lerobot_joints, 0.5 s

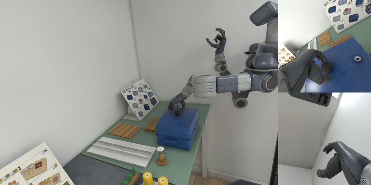R joints 3 18 -16 132 20 27 -14, 336 -153 631, 66 13 74, -70 -26 67, 67, tips 15 6 124, 23 88 126, 6 88 125, -10 40 66, -22 39 60. L joints 40 95 -102 107 53 -74 91, 510 152 185, 0 0 -100, -97 -24 0, 51, tips 15 -14 125, 24 -79 125, 6 -79 125, -10 -41 65, -22 -39 59. Torso joints 687. Base. Camera 186 1110 694, 50 -80 -33, -86 -49 -13
{"right_j1.pos": 2.8, "right_j2.pos": 17.6, "right_j3.pos": -16.4, "right_j4.pos": 132.1, "right_j5.pos": 20.5, "right_j6.pos": 27.1, "right_j7.pos": -13.9, "right_grip.pos": 70, "right_thumb_x.pos": 14.7, "right_thumb_y.pos": 5.6, "right_thumb_z.pos": 124.1, "right_index_x.pos": 23.4, "right_index_y.pos": 87.7, "right_index_z.pos": 125.8, "right_middle_x.pos": 6.4, "right_middle_y.pos": 88.1, "right_middle_z.pos": 125.2, "right_ring_x.pos": -10.0, "right_ring_y.pos": 40.0, "right_ring_z.pos": 66.0, "right_little_x.pos": -21.6, "right_little_y.pos": 39.1, "right_little_z.pos": 59.7, "left_j1.pos": 39.9, "left_j2.pos": 95.3, "left_j3.pos": -101.5, "left_j4.pos": 107.5, "left_j5.pos": 53.3, "left_j6.pos": -74.3, "left_j7.pos": 90.6, "left_grip.pos": 53, "left_thumb_x.pos": 15.1, "left_thumb_y.pos": -13.8, "left_thumb_z.pos": 124.6, "left_index_x.pos": 24.1, "left_index_y.pos": -79.4, "left_index_z.pos": 125.2, "left_middle_x.pos": 6.1, "left_middle_y.pos": -79.4, "left_middle_z.pos": 124.9, "left_ring_x.pos": -10.2, "left_ring_y.pos": -40.7, "left_ring_z.pos": 65.5, "left_little_x.pos": -21.9, "left_little_y.pos": -39.2, "left_little_z.pos": 59.2, "t1.pos": 686.6, "forward.pos": 0.0, "left.pos": 0.0, "turn_left.pos": 0.0}

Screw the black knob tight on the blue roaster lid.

{"right_j1.pos": 2.8, "right_j2.pos": 17.6, "right_j3.pos": -16.5, "right_j4.pos": 132.3, "right_j5.pos": 20.4, "right_j6.pos": 27.0, "right_j7.pos": -13.8, "right_grip.pos": 70, "right_thumb_x.pos": 14.7, "right_thumb_y.pos": 5.5, "right_thumb_z.pos": 124.0, "right_index_x.pos": 23.5, "right_index_y.pos": 87.0, "right_index_z.pos": 125.7, "right_middle_x.pos": 6.3, "right_middle_y.pos": 88.1, "right_middle_z.pos": 125.2, "right_ring_x.pos": -10.0, "right_ring_y.pos": 40.5, "right_ring_z.pos": 66.0, "right_little_x.pos": -21.2, "right_little_y.pos": 39.1, "right_little_z.pos": 60.0, "left_j1.pos": 29.2, "left_j2.pos": 93.7, "left_j3.pos": -100.3, "left_j4.pos": 100.2, "left_j5.pos": 57.5, "left_j6.pos": -93.7, "left_j7.pos": 113.2, "left_grip.pos": 53, "left_thumb_x.pos": 14.9, "left_thumb_y.pos": -14.0, "left_thumb_z.pos": 124.6, "left_index_x.pos": 24.1, "left_index_y.pos": -80.2, "left_index_z.pos": 125.2, "left_middle_x.pos": 6.1, "left_middle_y.pos": -79.4, "left_middle_z.pos": 124.9, "left_ring_x.pos": -10.2, "left_ring_y.pos": -40.7, "left_ring_z.pos": 64.7, "left_little_x.pos": -21.6, "left_little_y.pos": -39.2, "left_little_z.pos": 59.2, "t1.pos": 686.9, "forward.pos": 0.1, "left.pos": -0.1, "turn_left.pos": 0.0}
